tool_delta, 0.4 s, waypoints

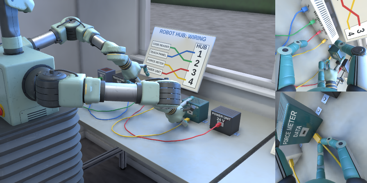R 224 674 1316, 50 67 55, -45 74 -50, 74, tips 0 -117 122, 9 2 143, -8 2 143. L 22 513 1414, 48 74 48, 53 -68 51, 84, tips 0 50 147, 43 -25 146, -43 -25 146. Base. Camera 692, 0 37 93, 100 0 0

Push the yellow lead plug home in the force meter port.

R494481478498506504485t500501500i487499493m513499494 L500500500t500499500i500500500m500500500 B500500500
